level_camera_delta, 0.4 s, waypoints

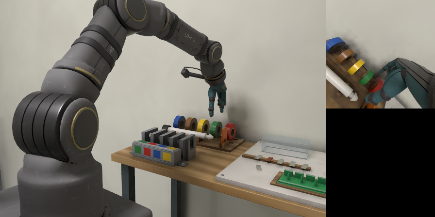R 172 202 938, -1 100 -1, 57 1 82, 44, tips 13 1 104, 13 78 105, 5 37 63. Base. Camera 301, 0 20 98, 100 0 0

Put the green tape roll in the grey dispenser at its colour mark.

R502508524501500499499t500500500i500500500m500500500 B500500500
